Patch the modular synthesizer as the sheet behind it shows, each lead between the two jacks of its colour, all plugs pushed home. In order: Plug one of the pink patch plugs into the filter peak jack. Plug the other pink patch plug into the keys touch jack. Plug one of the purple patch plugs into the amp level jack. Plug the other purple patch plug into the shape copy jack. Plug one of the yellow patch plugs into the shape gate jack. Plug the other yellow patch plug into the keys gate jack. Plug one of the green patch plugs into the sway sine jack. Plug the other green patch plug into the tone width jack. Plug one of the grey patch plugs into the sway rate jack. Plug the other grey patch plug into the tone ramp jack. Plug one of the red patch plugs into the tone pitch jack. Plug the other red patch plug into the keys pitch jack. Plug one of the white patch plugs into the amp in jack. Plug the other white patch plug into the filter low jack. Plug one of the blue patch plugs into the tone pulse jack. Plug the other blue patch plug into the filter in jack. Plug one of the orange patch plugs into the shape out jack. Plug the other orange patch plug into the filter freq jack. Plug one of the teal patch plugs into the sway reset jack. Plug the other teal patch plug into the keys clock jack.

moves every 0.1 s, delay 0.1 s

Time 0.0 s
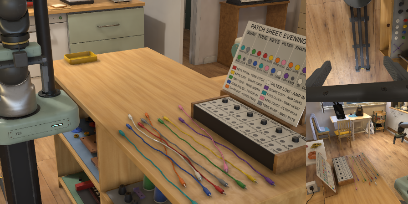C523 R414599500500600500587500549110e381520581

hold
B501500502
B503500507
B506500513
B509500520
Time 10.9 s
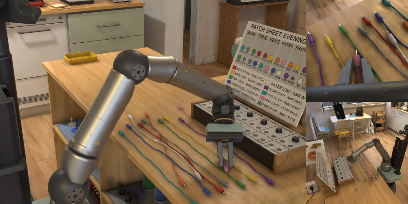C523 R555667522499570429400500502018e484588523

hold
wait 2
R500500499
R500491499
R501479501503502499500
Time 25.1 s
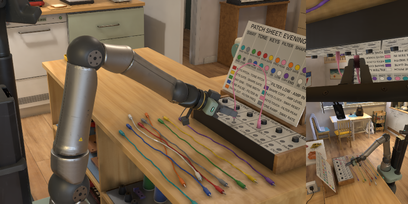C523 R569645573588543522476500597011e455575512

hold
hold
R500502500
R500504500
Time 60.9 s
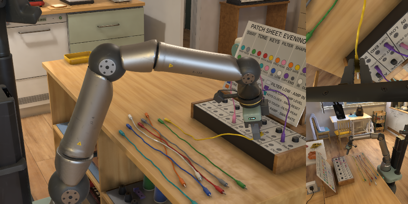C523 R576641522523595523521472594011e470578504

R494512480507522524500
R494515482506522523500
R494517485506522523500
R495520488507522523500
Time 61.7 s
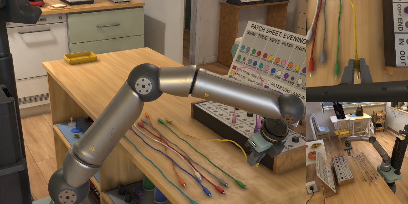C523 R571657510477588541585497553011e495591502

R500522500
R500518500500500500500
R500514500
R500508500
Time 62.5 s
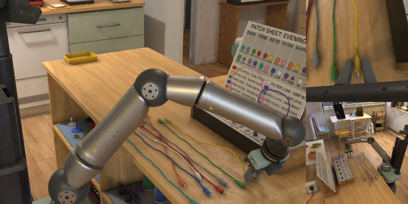C523 R571667509475586544587501548021e499594501

hold
hold
hold
hold
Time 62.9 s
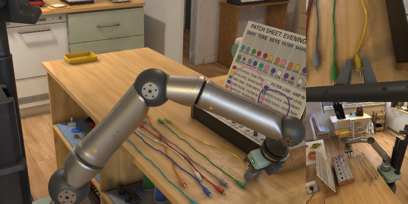C523 R571667509475586544587501548021e499594501

hold
R500492500
R500484500500499499500
R499480499499491494500
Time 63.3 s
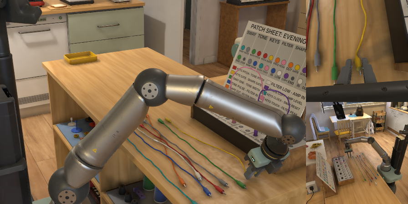C523 R571665509475586544587500549021e499594501

R498481500497482488500
R497485501495474484500
R497492500494470482500
R497495500494468483500
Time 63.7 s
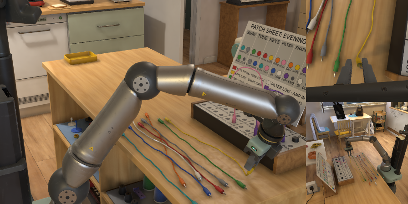C523 R570658509481593533567488573021e494590502

R497495500493467484500
R497496502491466486500
R496496502490465487500
R497497502489465489500
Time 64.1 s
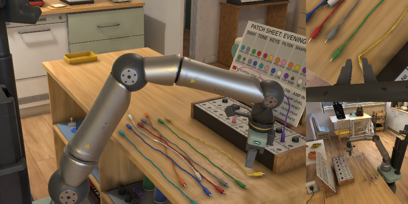C523 R568656510491599514519488597021e485585504

R497497502489466491500
R498498503488466493500
R498498503487465494500
R498499504485465496500
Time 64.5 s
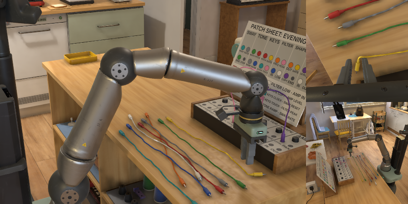C523 R567655511502600495466505594021e478581505

R498498504485466498500
R498499504484467500500
R498500504483467501500
R499501505482467502500
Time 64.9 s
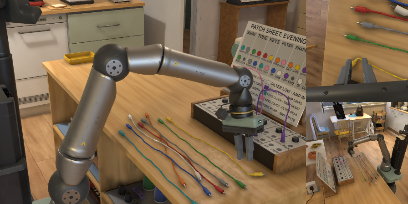C523 R566654512512596475425525561021e473579507

R500501505482468504500
R499501506481469506500
R499501506479469507500
R500501506479470509500
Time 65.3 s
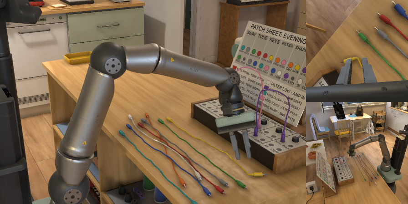C523 R566655515523588458405529509021e471579510

R500501507478472510500
R499503507479475510500
R498503508481478510500
R498504507486485508500
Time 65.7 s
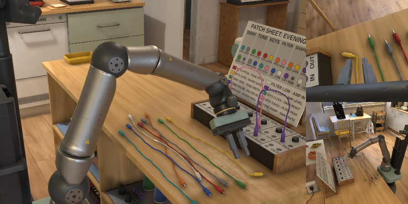C523 R565655518531575442408510463021e471580513

R497504508492492505500
R498503504497496502500
hold
hold
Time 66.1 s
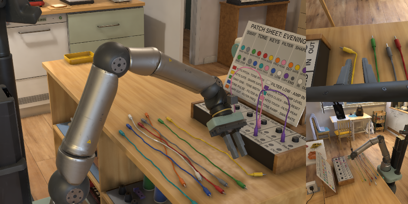C523 R565657520534571438413500451021e472580515

R500500500500501500500
hold
hold
R499500500500497500500
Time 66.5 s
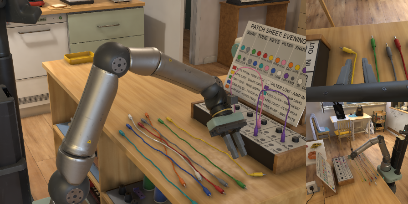C523 R565657520534571438413500452021e472580515

R499501499500492500500
R498500497501486501500
R497499496501480502500
R495499495501475502500
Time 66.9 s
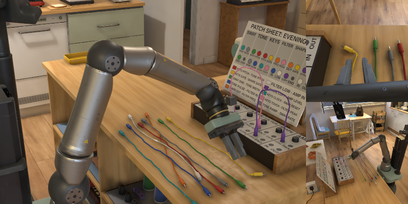C523 R564657519542572445421499438021e468579513

R496500494501472502500
R496500494502471502500
R497499493502471502500
R497499492502471502500
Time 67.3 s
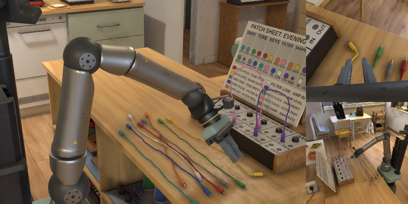C523 R562657517559574468454498411021e454574504

R498500493502471503500
R499500494501475502500
R500500495501479501500
R502500494501484501500
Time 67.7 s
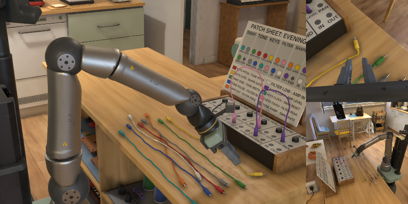C523 R562657514564576494492500400021e445573499

R503501494500490500500
R503501497500495500500
hold
R500500500
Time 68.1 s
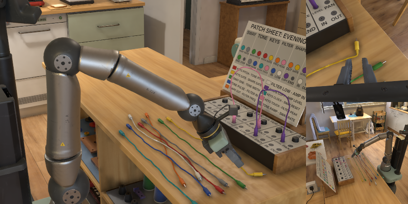C523 R563657512564577504505500400021e444573498

hold
hold
R502502500
R506504500
R513507500
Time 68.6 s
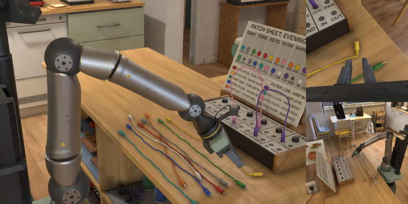C523 R563657512564577504505500400021e445573498

R519509501
R522512501
R521513501
R516513501
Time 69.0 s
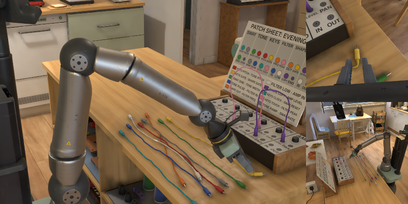C523 R572662512564577503505500400021e453574501

R510511501
R506509500
R504508500
R502505500
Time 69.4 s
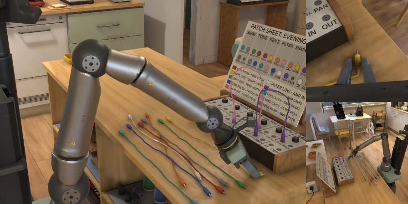C523 R576667512564577503505500400021e460575503

hold
hold
R501503500500500500479
hold
hold
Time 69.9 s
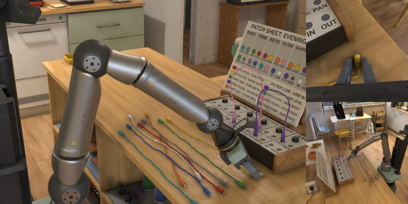C523 R576667512564577503505500400016e461576503

R500503501
R500500501
R500492501
R500483502502502501500
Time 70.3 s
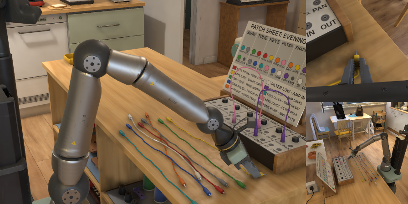C523 R576666512564577503505500400011e461576503

R499476504508508503500
R499476507515515504500
R499480509520520505500
R499484509522522506500
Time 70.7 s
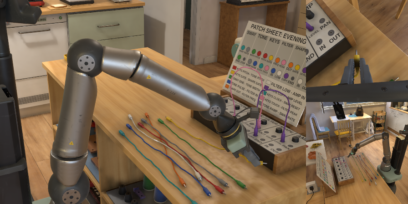C523 R576658514562578505493512401011e458575502

R500485509523523507500
R500485510523523507500
R500486511523523507500
R500486511523524506500
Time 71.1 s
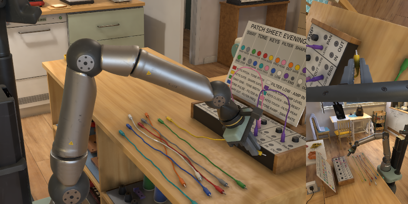C523 R576650519556582513453544423011e457575502

R500488511523523506500
R500489511523523506500
R500490511523523507500
R500491511523523507500
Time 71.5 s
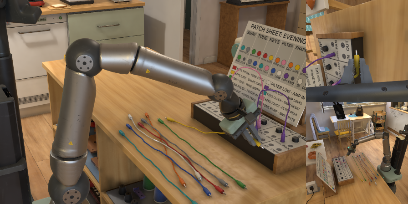C523 R576645524554581522427559464011e457575502

R500493511523523506500
R499494510523523506500
R499495509523524507500
R500496509523524507500
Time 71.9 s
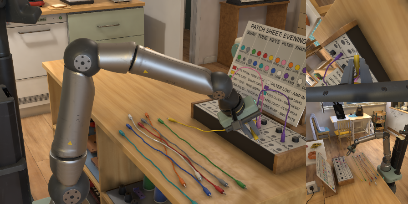C523 R575642528556577531417554513011e456574501

R500498509523523506500
R500498509523523506500
R501498508523523506500
R503499508523523506500
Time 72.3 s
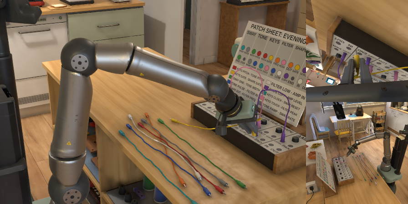C523 R575641532560571536426533558011e454574501

R505500509523523507500
R511503512521521506500
R526506520514514504500
R537508525507507502500
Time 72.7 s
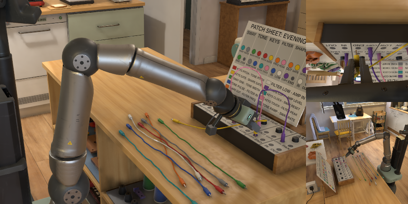C523 R579641537566565538448504585011e455574502

R535508522e534509511
R526505515501501499500
R520504510
R514503509
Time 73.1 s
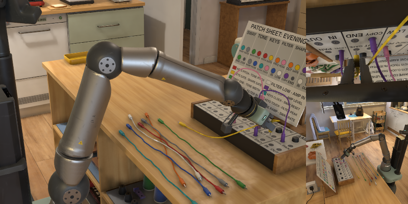C523 R593644546567565538451499587011e469578507

R507501504
R502500501
hold
hold
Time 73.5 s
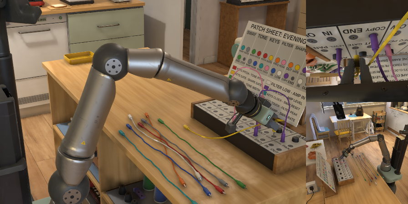C523 R596645547567564538451499587011e472579508

hold
R501503499
R501505499
R501506499
R500506499
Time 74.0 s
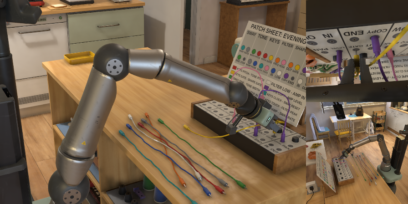C523 R596646547567564538451500587011e473580508

R500509500
R500512500
R500514500
R500514499
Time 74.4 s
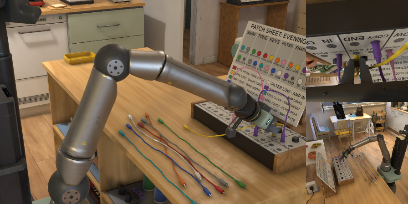C523 R596648547568563538451500587011e474580508

R500514499499500502500
hold
hold
hold
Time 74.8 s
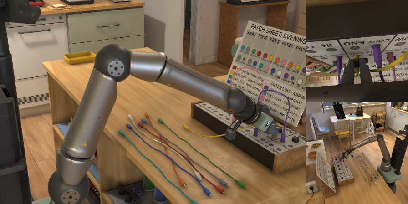C523 R596650547568563538451500587011e474580507

hold
hold
hold
R500506500
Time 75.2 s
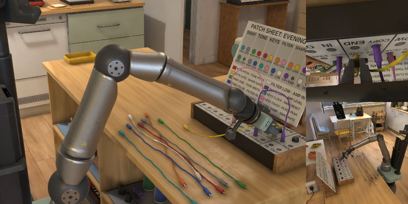C523 R596650547568563538451500587011e474580507

R500503500499500502510
R500502500499500502507
hold
R500500500
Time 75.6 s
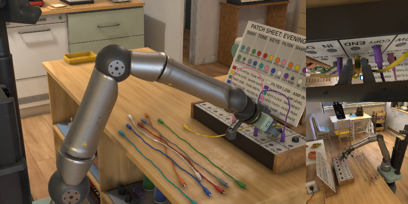C523 R596650547567564538451500587018e474580508

R499499499
R495495497
R489490494
R481482489
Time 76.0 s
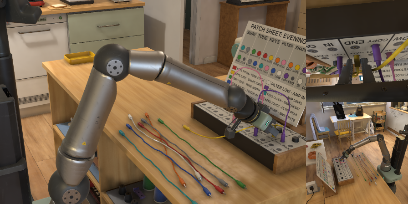C523 R595649546567564537451500587018e473580508

R473475486
R462469487500501502500
R456469492501504506500
R461478502504509513500
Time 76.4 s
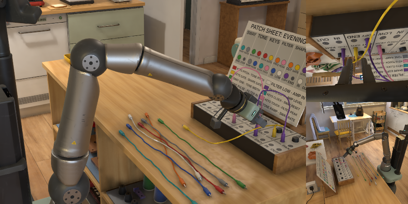C523 R581637541566566537453498588018e459575504

R471491510507514520500
R479501514507517525500
R482504516508518526500
R484507519508518526500
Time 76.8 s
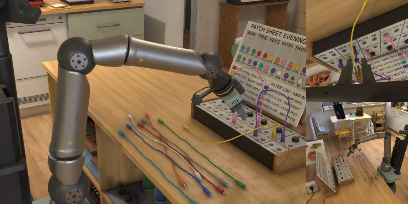C523 R568633545551580531476478595018e452574502

R484508519508517526503
R484509519508517526500
R483509518508517525500
R482509518508517525500
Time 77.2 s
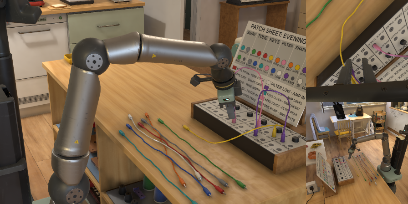C523 R561637553525592531514465593021e460575507

R481509518508518526500
R481510518508518526500
R480510518509517525500
R479511517509517525500
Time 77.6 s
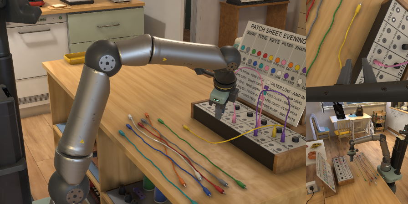C523 R553641561498592539551467579021e467578511

R479511518508517525500
R479512518508517525500
R478514518508517525500
R478519520507516523500
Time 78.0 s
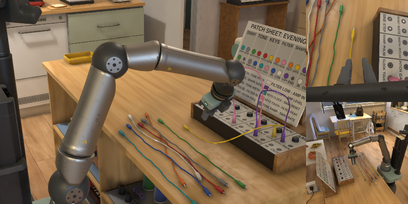C523 R543646569477581553580485559021e471580512

R479522521506513519500
R485521516504508511500
R492517510
R496510505
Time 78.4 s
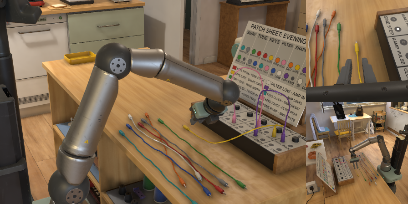C523 R535655576469571563590501544021e473580514

hold
R500500500
hold
hold
R499502502
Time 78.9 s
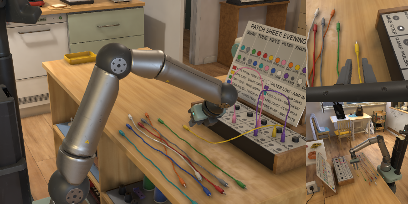C523 R535657577469571563590500544021e474581514

R497504506
R493507513500499500500
R491510518500498500500
R491512520500498500500
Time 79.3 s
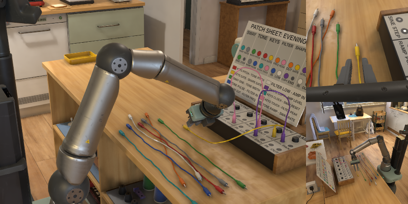C523 R533659581468571563589500545021e474581515

R491513518
R493512514500499500500
R495511509
R497509505
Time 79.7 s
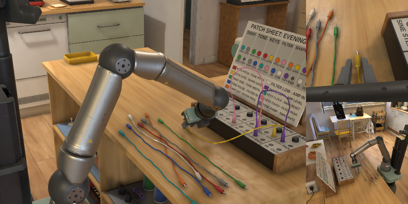C523 R529664588466571562588501547021e475582518

R498507503
R500505501
hold
R500502500
hold
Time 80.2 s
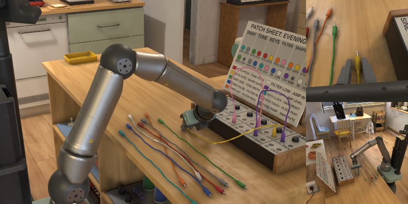C523 R528667589466571562588500547021e476583519

R500502500500500500479
hold
hold
hold
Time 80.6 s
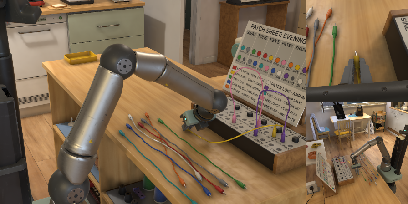C523 R528667589467570563588500547011e476583519

R500501500
R500494500
R501484500
R502468500497498497500
R502457500494496493500
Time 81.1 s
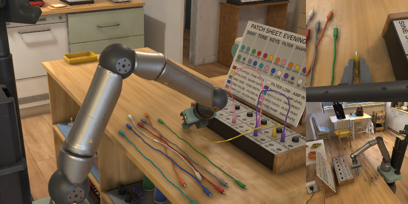C523 R529663589467571562588500547011e475582518

R505453500490493486500
R510453499486490481500
R514455498483489479500
R517458497482488478500
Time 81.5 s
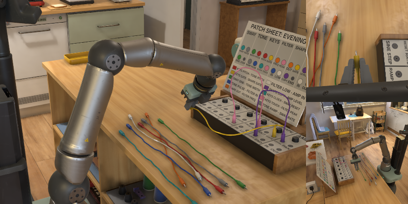C523 R531644589476584548582491557011e467579517

R521461495482488477500
R525463494482488477500
R528467493482488477500
R531472492482488477500
